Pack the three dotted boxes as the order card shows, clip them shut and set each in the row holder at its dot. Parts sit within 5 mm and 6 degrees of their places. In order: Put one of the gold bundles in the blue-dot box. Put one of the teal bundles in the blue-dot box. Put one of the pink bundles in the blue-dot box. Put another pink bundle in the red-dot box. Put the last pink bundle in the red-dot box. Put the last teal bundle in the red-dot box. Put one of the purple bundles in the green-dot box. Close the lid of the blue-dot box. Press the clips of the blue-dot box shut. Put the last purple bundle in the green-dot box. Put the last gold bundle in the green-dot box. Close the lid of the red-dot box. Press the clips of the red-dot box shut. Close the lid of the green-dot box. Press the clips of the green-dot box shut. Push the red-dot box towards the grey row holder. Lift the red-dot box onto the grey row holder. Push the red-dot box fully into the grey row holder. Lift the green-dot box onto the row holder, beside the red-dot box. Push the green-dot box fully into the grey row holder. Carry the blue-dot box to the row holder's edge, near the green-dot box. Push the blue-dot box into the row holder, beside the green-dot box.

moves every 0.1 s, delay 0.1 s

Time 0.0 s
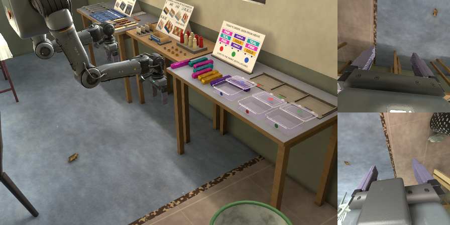C532 R478722634500600500553500415094e405654581 L407703716500600500447500585094e327657675

hold
B503501497
B509503489
B518507478
B528510466
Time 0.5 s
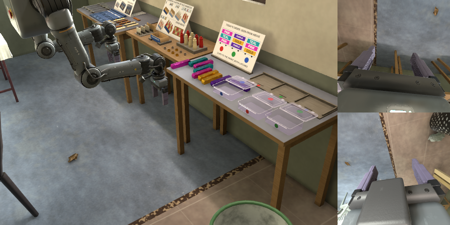C532 R480722633500600500551500414094e406654582 L411703717500600500449500586094e329657677

B537512456
B545514447
B551516440
B557518433
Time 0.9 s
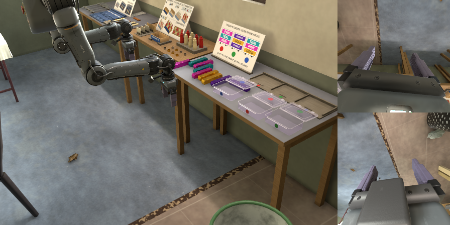C532 R493722628500600500539500408094e412654587 L437703721500600500461500592094e347657691

B561519429
B563519426
B564519424
B564519424
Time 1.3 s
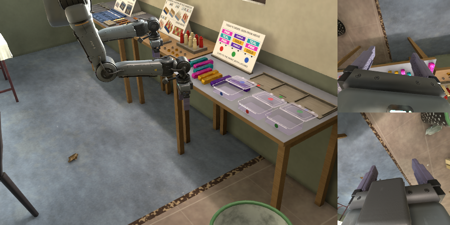C532 R512722617500600500517500402094e423654594 L477703720500600500483500598094e382657710

B563519425
B560518429
B555517434
B549515441
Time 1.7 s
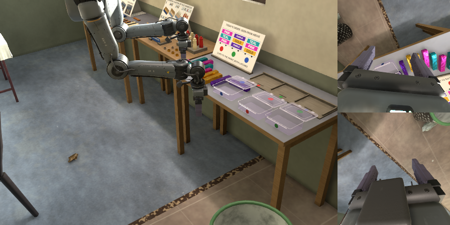C532 R528721601500600500495500400094e436654599 L517703709500600500505500600094e423657721

B543513449
B535512458
B527509468
B518506478
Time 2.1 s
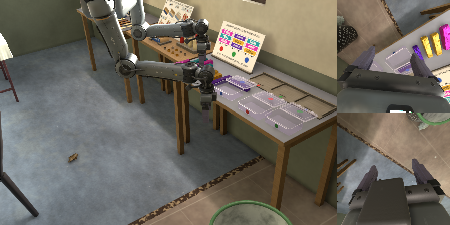C532 R536721589500600500480500402094e446654600 L542703697500600500520500598094e453657723

B508503490
hold
hold
hold
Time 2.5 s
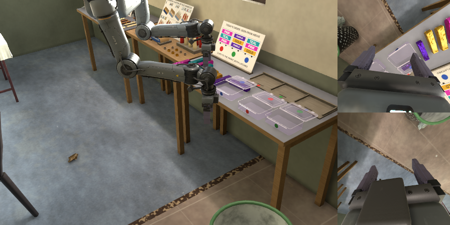C532 R537722587500600500477500403094e449654601 L545703695500600500523500597094e460657723

hold
hold
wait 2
L503499500500500499500
L510496499501500496500
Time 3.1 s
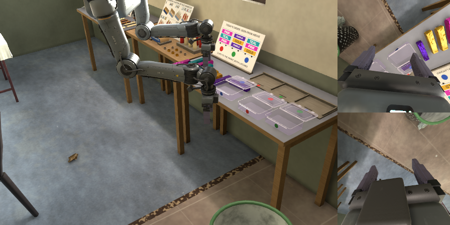C532 R537722586500600500478500403094e448654601 L546703695500600500522500597094e460657723

L518492498503500493500
L526488497503500490500
L533484496503500487500
L539480493503500484500
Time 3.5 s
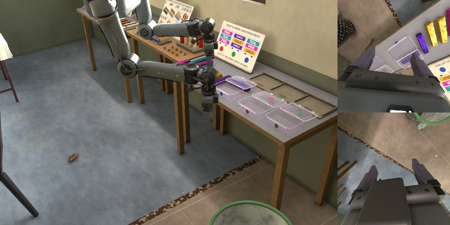C532 R537722586500600500477500403094e449654601 L553700693510599503522495597094e464656726

L543476491502500481500
L544473488501501479500
L543471485500503479500e530488527
L541470484498504479500e533484531
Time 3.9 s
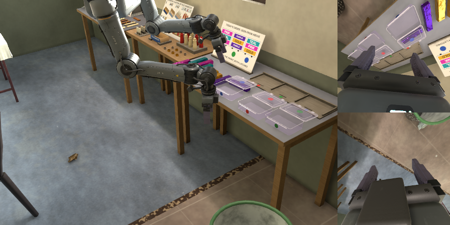C532 R537722586500600500478500403094e448654600 L571689689537593505520487597094e476653735

L537472484496505480500e533480533
L530476484494505483500e532476534
L523482488492506486500e531471536
L517488495492507490500e529466539
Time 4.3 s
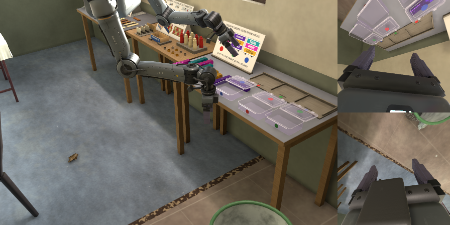C532 R537722586500600500478500403094e448654601 L587677681562578497522486597094e492644749

L509494500492507495500e527462537
L502497500492506500500e526460532
L496499503492505503500e525459527
L491501511494502507500e522457525
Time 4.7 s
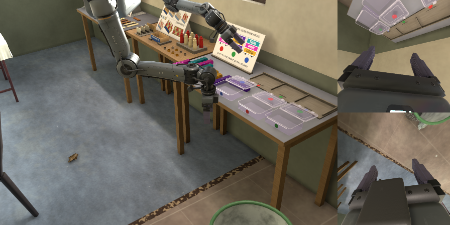C532 R537722587500600500478500403094e449654601 L591674680568571482530495595094e505628763

L487506524496499511500e517457523
L485509536497495513500e512457523
L483511546498491515500e507459523
L480510554499488516500e502461521
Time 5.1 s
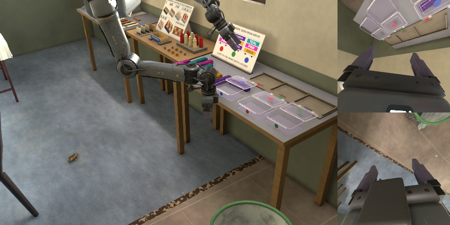C532 R537722586500600500477500403094e449654601 L587676689558578479528506596094e513610774

L478508558500485516500e498463520
L476507560501482516500e495467518
L474505560501481515500e492471516
L473503556501480514500e490475515
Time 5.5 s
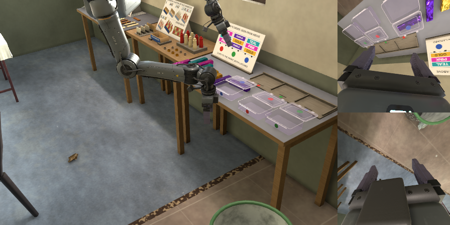C532 R537722587500600500477500403094e448654601 L579680714542590490504509599094e512594783

L472501551501480513500e490480512
L474500544502482511500e490483511
L476500537502484509500e491486509
L479499530501486508500e493489506
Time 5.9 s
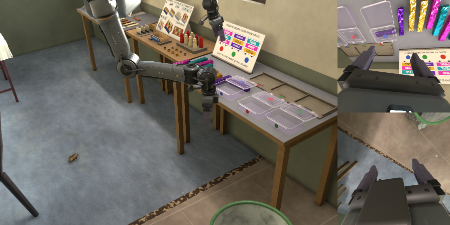C532 R537722587500600500477500403094e449654601 L568680737526597502473505596094e508584790

L482499523501489506500e492494506
L488499515501492504500e495496504
L493500508501495503500e499498501
Le501498500
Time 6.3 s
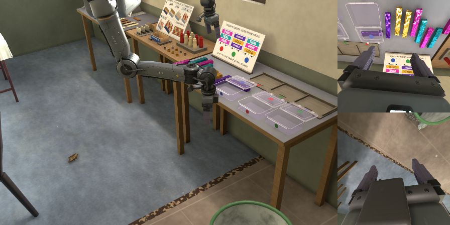C532 R537722587500600500478500403094e449654601 L561680748517598507457501590094e504581792

L499500500500500500500
hold
hold
hold
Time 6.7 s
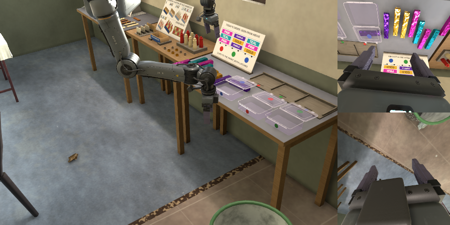C532 R537722586500600500477500403094e449654601 L560680749516598508455500589094e504580793

R500503500e500503500 L501503500e500503500
R500508500e500508500 L500508500e500508500
R500513500e500514500 L500513500e500513500
R500517500e500518500 L500517500e500518500
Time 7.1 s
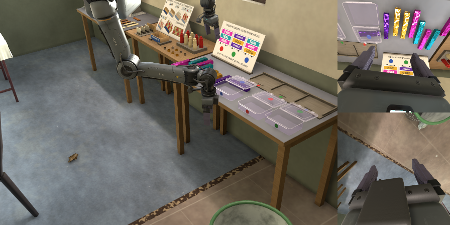C532 R537724586500600500478500403094e449656601 L560683749516598508455500590094e504582792

R500521500e500520500 L500522500e500521500
R500526500e501520500 L500526500e501522499
R500525500e501520501 L500525500e501522499
R500521500e500520501 L500521500e500521500
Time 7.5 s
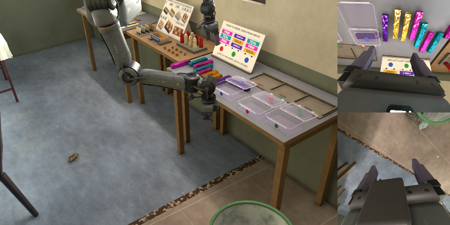C532 R537735586500600500477500403094e449664601 L560693749515598508456500590094e505591792

R500520500e500520500 L500520500e500520500
R500519500e499520499 L500519500e500519500
R500519500e500520500 L500519500e500520500
R500519500e500520500 L500518500e499520500
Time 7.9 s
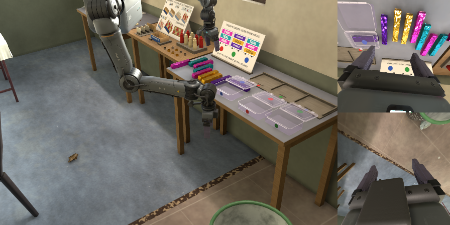C532 R537743586500600500477500403094e449673601 L560702749516598508455500590094e505600792

R500520501e500520500 L500520500e500520500
R500519500e500520500 L500520500e500520500
R500520500e500520500 L500520500e500520500
R500519500e500520500 L500519500e500520500
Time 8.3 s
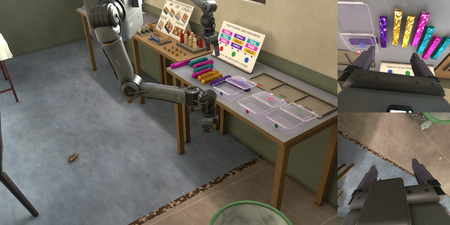C532 R537752586500600500477500403094e449682601 L560710749516598508455500590094e505609792

R500519500e500520500 L500519500e500520500
R500520500e500520500 L500519500e500520500
R500521500e500520500 L500521500e500520500
R500520500e500520500 L500520500e500520500
